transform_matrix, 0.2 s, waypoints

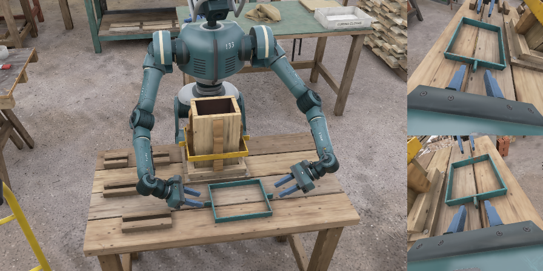R 573 -124 44, -4 86 -51, 100 4 0, 42. L 563 194 44, 4 -85 -53, -100 -4 -1, 42. Base. Camera 1467 -197 1063, -78 9 -62, 12 99 -1
right matrix: -0.018 0.999 -0.036 0.573 0.514 0.040 0.857 -0.124 0.858 -0.003 -0.514 0.044; gripper: 0.042
left matrix: 0.016 -0.999 0.039 0.563 -0.529 -0.042 -0.848 0.194 0.849 -0.007 -0.529 0.044; gripper: 0.042
base: 0.000 0.000 0.000

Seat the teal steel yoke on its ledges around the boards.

right matrix: -0.020 1.000 -0.024 0.572 0.522 0.031 0.852 -0.109 0.852 0.005 -0.523 0.032
left matrix: 0.023 -0.999 0.035 0.563 -0.537 -0.042 -0.843 0.180 0.843 0.001 -0.537 0.031
